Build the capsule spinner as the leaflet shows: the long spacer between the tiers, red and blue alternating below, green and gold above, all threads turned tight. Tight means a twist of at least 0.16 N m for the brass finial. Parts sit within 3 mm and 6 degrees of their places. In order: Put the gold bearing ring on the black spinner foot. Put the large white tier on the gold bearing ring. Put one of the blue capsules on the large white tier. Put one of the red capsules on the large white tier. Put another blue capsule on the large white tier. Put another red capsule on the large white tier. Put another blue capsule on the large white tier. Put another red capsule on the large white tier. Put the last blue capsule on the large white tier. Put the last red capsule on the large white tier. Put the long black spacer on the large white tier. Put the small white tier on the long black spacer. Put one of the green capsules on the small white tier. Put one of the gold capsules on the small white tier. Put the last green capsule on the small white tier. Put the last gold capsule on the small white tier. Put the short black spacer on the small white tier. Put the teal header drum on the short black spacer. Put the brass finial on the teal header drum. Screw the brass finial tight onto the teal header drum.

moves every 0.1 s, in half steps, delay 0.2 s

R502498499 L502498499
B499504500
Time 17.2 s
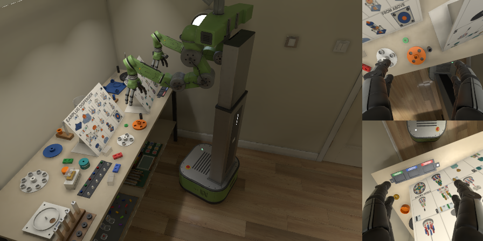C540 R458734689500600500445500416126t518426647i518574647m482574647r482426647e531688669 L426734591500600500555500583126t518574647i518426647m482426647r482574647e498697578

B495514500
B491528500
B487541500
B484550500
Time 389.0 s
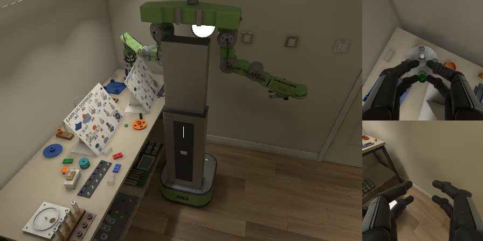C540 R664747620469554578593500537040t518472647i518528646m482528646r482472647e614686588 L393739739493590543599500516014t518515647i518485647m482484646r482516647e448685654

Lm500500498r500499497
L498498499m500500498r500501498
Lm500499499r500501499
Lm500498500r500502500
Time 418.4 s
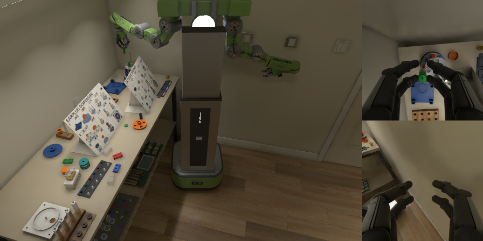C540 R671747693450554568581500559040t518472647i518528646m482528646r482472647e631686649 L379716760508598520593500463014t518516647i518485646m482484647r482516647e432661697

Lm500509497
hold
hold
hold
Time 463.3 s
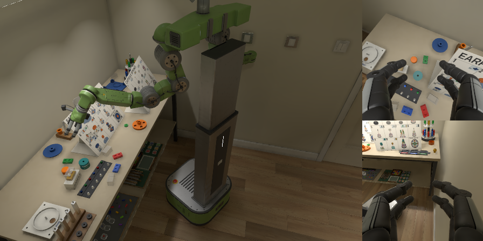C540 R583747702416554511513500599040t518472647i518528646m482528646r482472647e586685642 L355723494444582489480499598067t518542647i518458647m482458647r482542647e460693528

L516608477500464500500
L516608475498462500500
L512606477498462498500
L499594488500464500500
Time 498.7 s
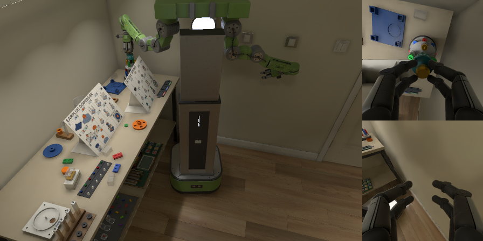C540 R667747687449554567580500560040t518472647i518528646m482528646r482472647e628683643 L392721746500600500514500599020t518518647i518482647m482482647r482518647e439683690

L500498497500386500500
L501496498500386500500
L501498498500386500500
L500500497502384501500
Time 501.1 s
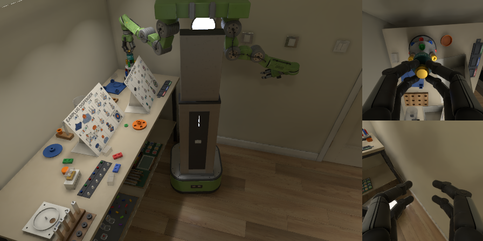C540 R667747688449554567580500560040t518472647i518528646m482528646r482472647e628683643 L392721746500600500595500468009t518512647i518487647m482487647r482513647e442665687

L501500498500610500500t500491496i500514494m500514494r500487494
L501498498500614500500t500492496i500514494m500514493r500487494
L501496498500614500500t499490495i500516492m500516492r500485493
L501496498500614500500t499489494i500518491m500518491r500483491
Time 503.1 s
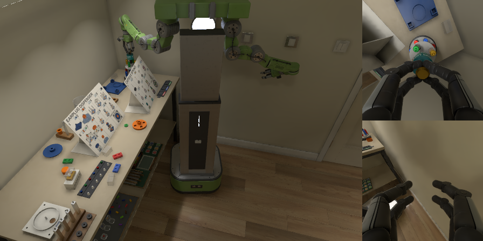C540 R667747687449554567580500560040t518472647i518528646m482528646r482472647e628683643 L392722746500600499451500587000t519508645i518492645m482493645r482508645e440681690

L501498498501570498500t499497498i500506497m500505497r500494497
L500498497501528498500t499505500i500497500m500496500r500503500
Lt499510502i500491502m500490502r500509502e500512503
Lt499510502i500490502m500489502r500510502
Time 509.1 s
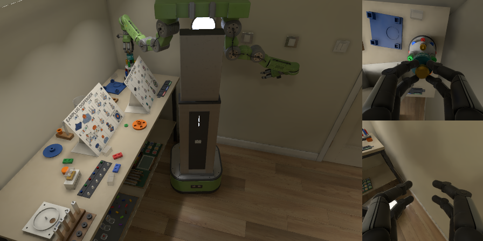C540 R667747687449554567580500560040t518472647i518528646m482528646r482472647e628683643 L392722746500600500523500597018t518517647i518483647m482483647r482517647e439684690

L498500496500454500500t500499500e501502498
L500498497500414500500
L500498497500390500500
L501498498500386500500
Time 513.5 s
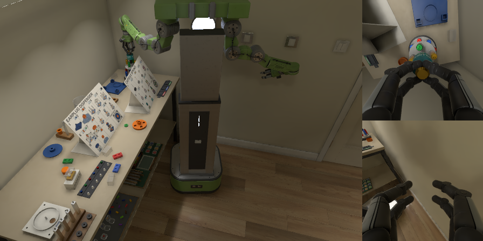C540 R667747687449554567580500560040t518472647i518528646m482528646r482472647e628683643 L392722746500600500427500568000t519507644i518492645m482493644r482507644e440681689

L500498497500614500500
L500498497500606500500r500486493
L500498497500568500500t499497498i500509496m500507496r500491496
L500496497500528500500t499505501i500498500m500497500r500502500
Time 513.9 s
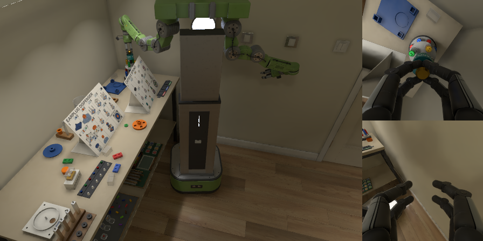C540 R667747687449554567580500560040t518472647i518528646m482528646r482472647e628683643 L392722746500600500498500600000t519507644i518492645m482493644r482507645e439683690

Lt499510502i500491502m500490502r500510502e499512502
Lt499511503i500490502m500489503r500511502
Lt499509502i500490502m500489502r500511502
Lt500503501i500495501m500495501r500506501
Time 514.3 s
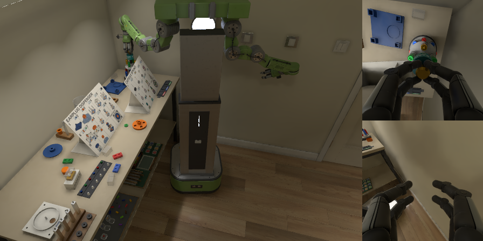C540 R667747688449554567580500561040t518472647i518528646m482528646r482472647e628683643 L392722746500600500519500598010t519513645i518488646m482488645r482512645e439684690

L500500497500492500500i500499500m500499500r500501500
L500500497500456500500
L501500498500414500500e503496497
L501500498500392500500m500501500
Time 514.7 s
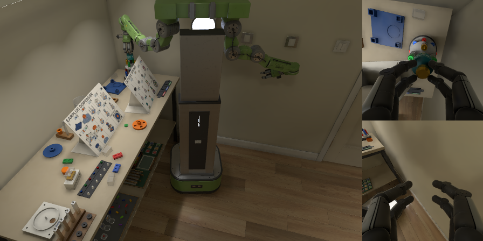C540 R667747688449554567580500560040t518472647i518528646m482528646r482472647e628683643 L392722746500600500514500599021t518519647i518481647m482481647r482519647e439684690

L500498497502390501500
L500498497502390501500
L500500497500388500500
L500498497500388500500e500488500
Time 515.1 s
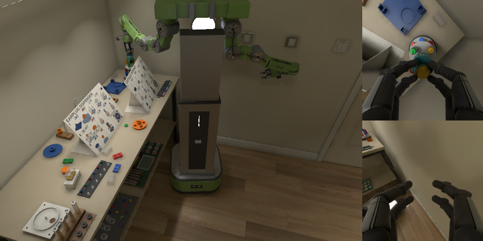C540 R667747688449554567580500560040t518472647i518528646m482528646r482472647e628683643 L392722746500600500443500582021t519519647i518481647m482482647r482518647e440682689

L500500497500388500500
L500500500501390498500
L498498499500388500500
L500498497500388500500
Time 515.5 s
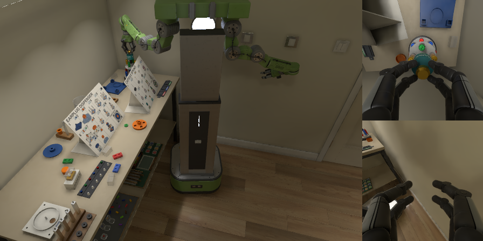C540 R667747688449554567580500560040t518472647i518528646m482528646r482472647e628683643 L392722746500600500401500516021t519519647i518482647m482482647r482518647e440679689

L500498497500388500500
L500498497500390500500e501488498
L500498497500390500500
L500500497500388500500
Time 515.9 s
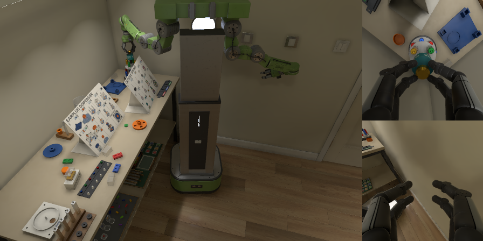C540 R667747687449554567580500560040t518472647i518528646m482528646r482472647e628683643 L392722746500600500420500440021t519519647i518482647m482482647r482518647e441675689

L500500497500388500500
L500498497502388501500
L500498497502390501500
L501498498500390500500
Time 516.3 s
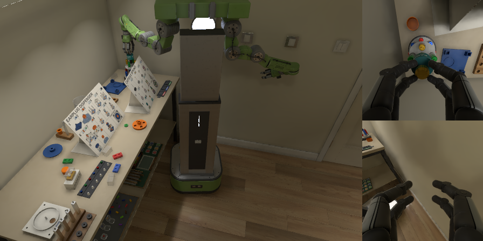C540 R667747688449554567580500560040t518472647i518528646m482528646r482472647e628683643 L392722746500600499487499401021t519519647i518482647m482482647r482518647e441672688

L501500498501388498500e500486500
L498498499502388501500
L498500499500388500500
L498498499500388500500e500490500
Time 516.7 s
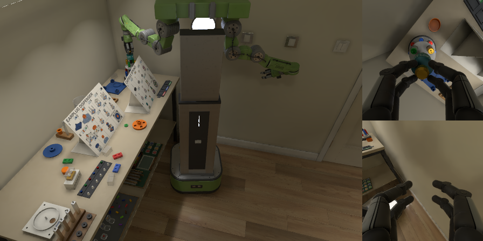C540 R667747687449554567580500560040t518472647i518528646m482528646r482472647e628683643 L392722746500600500562500421021t519519647i518482647m482482647r482518647e441668687

L500498497500390500500
L500498497502390501500
L500498497502388501500t500496500i500503500m500503500r500497500
L500500497500388500500t500494500i500505500m500505500r500495500
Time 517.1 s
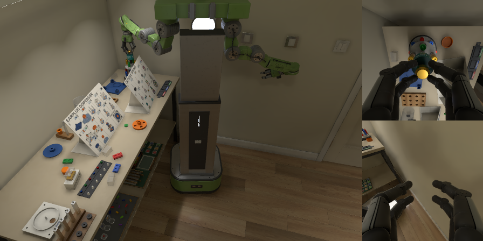C540 R667747688449554567580500560040t518472647i518528646m482528646r482472647e628683643 L392722746500600499599500489021t519519647i518482647m482482647r482518647e442665687

L501498498500396500500t500494500i500505500m500505500r500495500
L500498500502436501500t500494500i500505500m500505500r500495500
L501500498t500494500i500505500m500505500r500495500
Lt500499500i500505500m500505500r500495500e496544502
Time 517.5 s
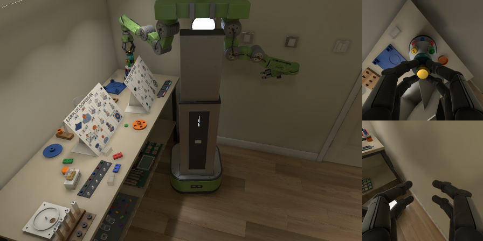C540 R667747687449554567580500560040t518472647i518528646m482528646r482472647e628683643 L392722746500600500580500560011t519513647i518486647m482486647r482514647e442661687

Li500501500m500500499r500495500
Lr500497500
Lt500487495i500516493m500516493r500485493
L500500497501508498500t500478489i500528484m500528485r500474484
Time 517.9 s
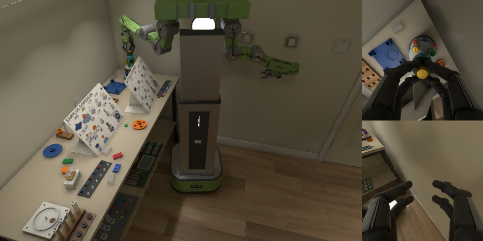C540 R667747687449554567580500560040t518472647i518528646m482528646r482472647e628683643 L392722746499600500578500563007t519512647i518488647m482488647r482510647e442661687

Re500498500 L500498497501544498500t500478489i500530484m500529485r500473484e499516502
L501498498500582500500
L501496498500604500500t498482489i500530482m500526484r500473483
L501496498500608500500t498480488i500533479m500529481r500470480
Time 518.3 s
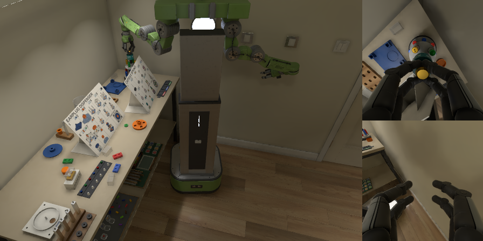C540 R667747688449554567580500560040t518472647i518528646m482528646r482472647e628683643 L392723746500600501589500546000t520504645i518491646m482495644r482506645e442664687

L501496498500608500500t498478486i500536476m500532478r500467477
L501496498502610501500
L501496498502610501500
L501496498500608500500
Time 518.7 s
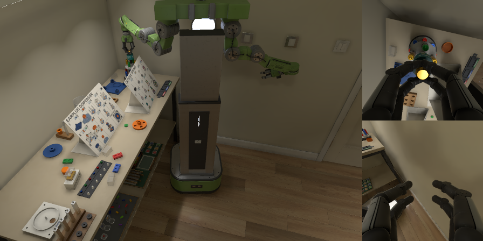C540 R667747688449554567580500560040t518472647i518528646m482528646r482472647e628683643 L392723746500600500596500471000t520502644i518492645m482496644r482506645e442667687

L501496498500608500500
L503496500500608500500
L503496497500608500500
L503496497500608500500
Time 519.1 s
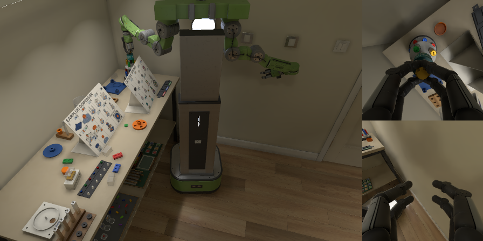C540 R667747688449554567580500560040t518472647i518528646m482528646r482472647e628683643 L392723746500600501548500412000t520502644i518492645m482496644r482506645e441670687

L503496497500610500500
L503496497500610500500
L503496497500608500500
L503496497502608501500
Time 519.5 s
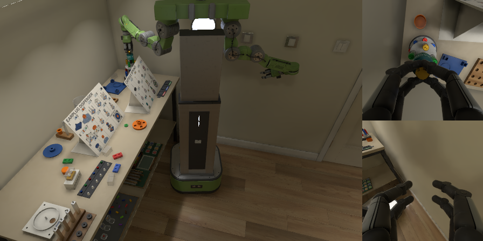C540 R667747688449554567580500560040t518472647i518528646m482528646r482472647e628683643 L392723746500600500472500404000t520502644i518492645m482496644r482506645e441673688

L503496497502608501500
L503496497500608500500
L503496497499608502500
L503496497499610502500
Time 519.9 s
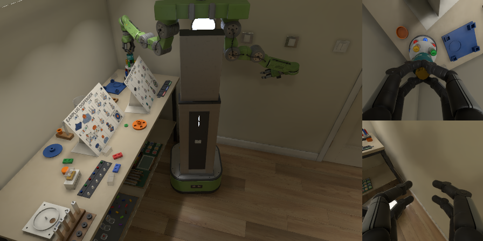C540 R667747688449554567580500560040t518472647i518528646m482528646r482472647e628683643 L392723746500600501413501451000t520502644i518492645m482496644r482506645e440677688

L501496496500610500500r500466477
L500496497500604500500
L501498496500492500500
Li500538475r500463475
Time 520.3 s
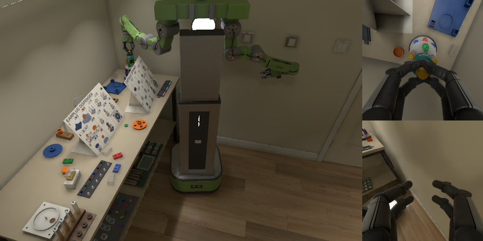C540 R667747688449554567580500560040t518472647i518528646m482528646r482472647e628683643 L392723746500600500403500525000t521501644i518491646m482499643r482508645e440679689

Lt497480487m500528480
hold
hold
L500498497500512500500t498478486
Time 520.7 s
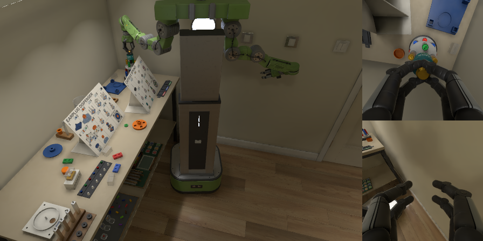C540 R667747688449554567580500560040t518472647i518528646m482528646r482472647e628683643 L392723746500600500401500513000t520502644i518493645m482499643r482508646e440678689

L500498497500526500500
L500498497500532500500t498481488i500533479m500526482r500466478
L500498497500534500500t498480487i500535477m500527481r500465477
L500496497502534501500t498479487i500537475m500528480r500463475
